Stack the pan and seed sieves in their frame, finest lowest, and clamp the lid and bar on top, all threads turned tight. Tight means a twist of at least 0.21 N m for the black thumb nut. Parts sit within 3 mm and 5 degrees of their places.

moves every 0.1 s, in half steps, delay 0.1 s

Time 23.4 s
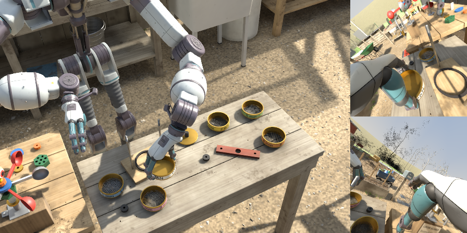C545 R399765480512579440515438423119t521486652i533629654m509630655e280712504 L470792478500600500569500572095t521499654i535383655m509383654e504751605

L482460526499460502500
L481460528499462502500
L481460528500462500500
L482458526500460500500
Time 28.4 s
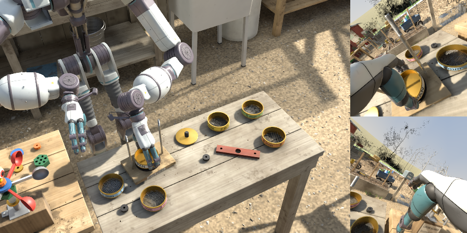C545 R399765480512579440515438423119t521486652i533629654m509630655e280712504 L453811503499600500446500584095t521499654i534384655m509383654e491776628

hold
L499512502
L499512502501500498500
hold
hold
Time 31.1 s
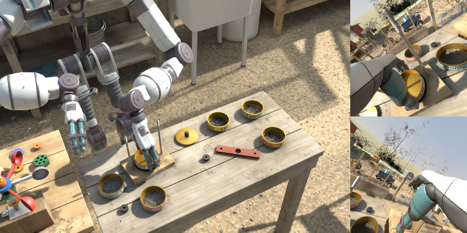C545 R399766480512579440515438423119t521486652i533629654m509630655e280712504 L453813503500600501446499584096t522500654i534383655m509383655e491776628

L497500501t500501500i500499500m501500500
Lm501500500
Lt500501500m501500500
L498496499i500499500m500499500
L498484499t500502500i500498500m500498500
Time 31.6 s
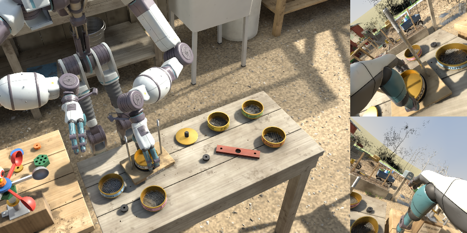C545 R399765480512579440515438423119t521486652i533629654m509630655e280712504 L453812503500600500446500584100t522502654i534382655m510381654e491777628

L500470500
L499446502t500505500i500496500m500494500e512486487
L495432511500498500500t500508499i500493500m500492500e514484483
L476438539500494500500e504496499
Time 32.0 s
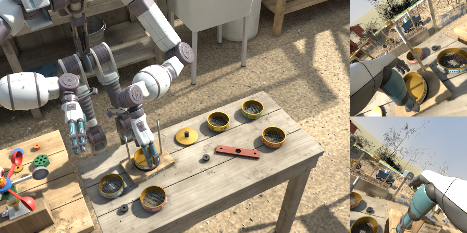C545 R399765480512579440515438423119t521486652i533629654m509630655e280712504 L452802504500600499446500584112t521507653i534376655m510375655e493774626

L455464572502490501500e493514523
L444486594502490501500i499499500e486524540
L448496601501488498500t500501500e485528550
L474504605503486499500m499500500e493524563
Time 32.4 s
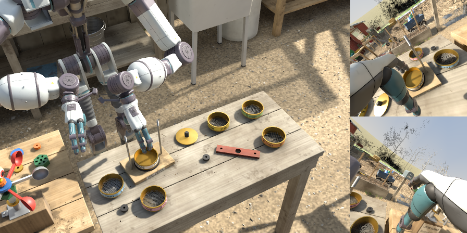C545 R399765480512579440515438423119t521486652i533629654m509630655e280712504 L443797521500600499440501580118t521512653i533373655m510372655e491778633

Rt500501501i500498501m500498500 L506506602502484501500e507514573
R505508497501502503500t500503501i500497501 L552506583502484501500e528498580
R512518495508500502500t500508503i500494502m500496501 L586510560502484501500e543484578
R520532489515498505500t500501500i500499500m500499500 L607510541502486501500
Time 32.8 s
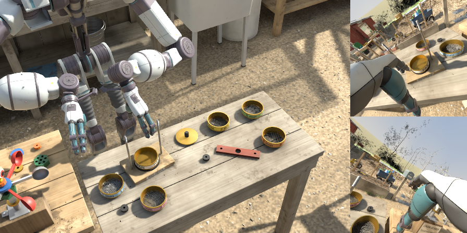C545 R400767480512580442516440421117t522490653i533626655m509628655e281712504 L451798538500600499431500572119t521512652i533374655m509372655e496779649

R526546485523498507500i500501500 L613508533503488499500
R533560483529496507500 L613508528503488499500
R538566480534496506500i501504499e529500486 L613506528500488500500e548462563
R538572478537496509500e533498483 L613508528500488500500e548458563
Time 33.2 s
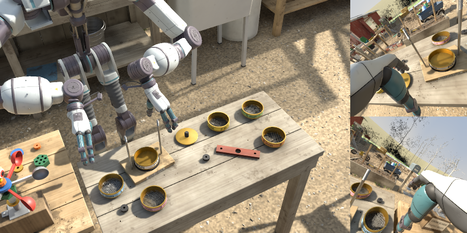C545 R406779477509591459520458412118t522489652i533626655m509628655e286713501 L474800544500600500425500566119t521512652i533374655m509372655e505772663

R541570477537494509500e536502484 L612506530500488500500e542458561
R541572477537494509500e536506486 L610506530500488500500e534460559
R538572478536496507500e540508485 L610506530501488498500e533460556
R534564479532496506500 L613506528499488497500e530460553
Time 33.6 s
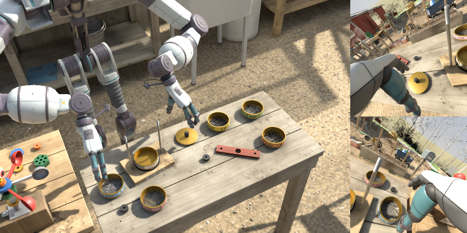C545 R414795473503599484525484405119t522489652i534628654m509628655e294714498 L497801550500600500420500559119t521512652i533374655m509372655e513763675

R530556484527496506500 L610508530500488500500e528460551
R521536488520498504500 L612506530500488500500
R513522493512498502500 L610504530498490499500
R505512497 L601504527498490499500
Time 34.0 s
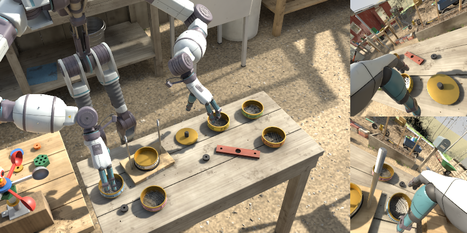C545 R419804471500600500528500404119t522489652i534628654m509628655e300715496 L520803556500600500415499553119t521512652i533374655m509372655e519755685

L587504525501490498500
L562504517501492498500
L537502509e509484511
L517500505
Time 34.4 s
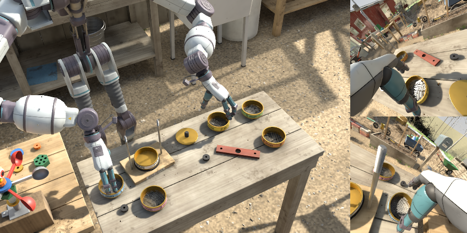C545 R419804471500600500528500404119t522489652i534628654m509628655e300716496 L534804560500600500412500548119t521512652i533374655m509372655e521751689

hold
L500502500
hold
hold
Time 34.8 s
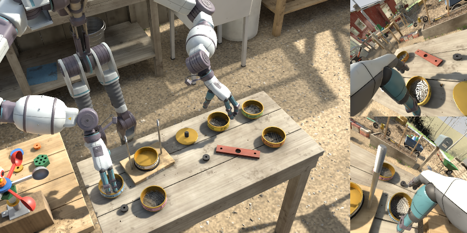C545 R419804471500600500528500404119t522489652i534628654m509628655e300716496 L535804560500600500412500548119t521512652i533374655m509372655e521750689

hold
R500508500
R500520500
R500536500
R502546501
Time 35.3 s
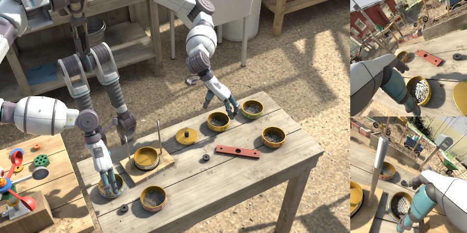C545 R419808471500600500528500404119t522489652i534628654m509628655e301717497 L535804560500600500412500548119t521512652i533374655m509372655e521750689

R500550500
R500546500t500505501i500499500m500498500e512516502
R499536502t500509501i500495500m500495500
R499524502i500492500m500492500
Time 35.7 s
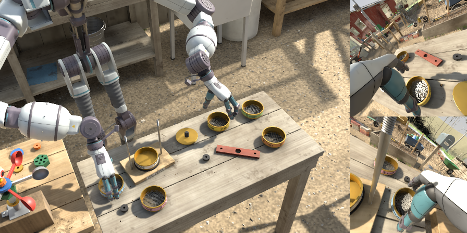C545 R419817471500600500528500404112t522493653i534625655m509626654e303721497 L535804560500600500412500548119t521512652i533374655m509372655e521750689

R500512500t500505500i500491500m500490500
Rt500504500i500496500m500495500
Rt500505500i500496500m500495500
Rt500507501
Rt500522501i499489501m500489500
